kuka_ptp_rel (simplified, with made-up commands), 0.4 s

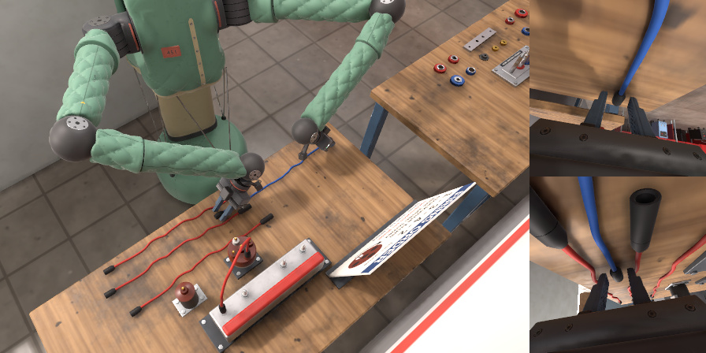R joints 106 19 -120 105 -97 100 -23, 738 -81 20, 17 -62 -76, 97 26 0, 32. L joints 111 53 -127 122 -97 106 -9, 610 392 20, -17 62 -77, -96 -27 0, 35. Torso joints 534. Base. Camera 1352 -178 1242, -48 20 -85, 39 92 0

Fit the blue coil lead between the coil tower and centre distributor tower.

R: PTP_REL {A1 -0.14, A2 -0.01, A3 -0.07, A4 0.04, A5 -0.11, A6 -0.07, A7 0.13}
L: PTP_REL {A1 -0.20, A2 -0.05, A3 -0.04, A4 -0.08, A5 -0.15, A6 -0.13, A7 0.05}
